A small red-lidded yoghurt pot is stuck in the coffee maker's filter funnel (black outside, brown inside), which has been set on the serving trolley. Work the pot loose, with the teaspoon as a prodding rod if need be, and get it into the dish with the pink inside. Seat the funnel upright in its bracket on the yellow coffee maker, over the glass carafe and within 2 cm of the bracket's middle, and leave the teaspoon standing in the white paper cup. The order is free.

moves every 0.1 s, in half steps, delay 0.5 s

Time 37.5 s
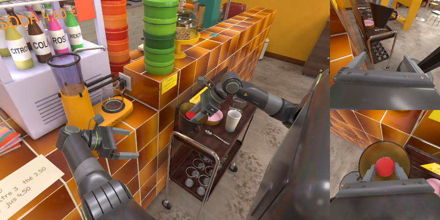C539 R529631400442582503503499600053e627614382 L475638370582546534539500408110e475602293

R448506462506464508500
R446508464506464508500
R442510464506464508500
R442514462506464508500
R442514462506466508500
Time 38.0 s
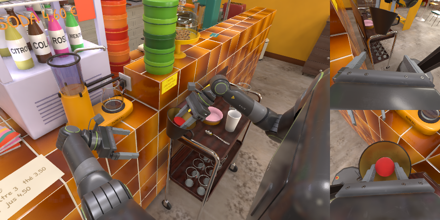C539 R517632392438578488472493596053e615622378 L475638370582546534539500408110e475602293

R444514464506468508500
R452512468504470506500
R458510472504476506500
R468508478504482506500
R476504482502486504500
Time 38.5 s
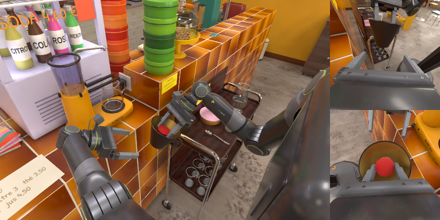C539 R501636383440574470442485580053e594630370 L475638370582546534539500408110e475602293

R488500490
R498498496
hold
hold
hold
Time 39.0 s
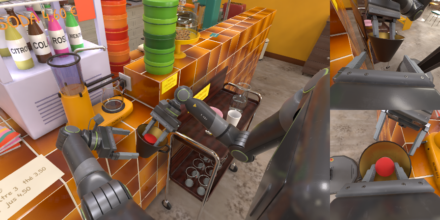C539 R489640375445573459426479564053e578631364 L475638370582546534539500408110e475602293

L522514504502500498500
L544530512504502498500
L554532516
L552528516502500498500
L544520512
L530512506500500500460
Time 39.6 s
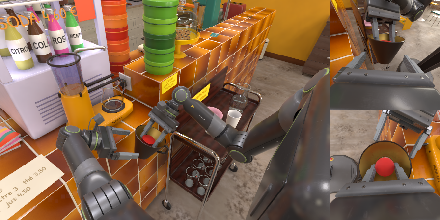C539 R488641375445573459425479563053e576631363 L475638370582545534539500408110e475602293

L518506502500500502460
L508500498500500500460
hold
L502496494500500500460
L502496494500500500490
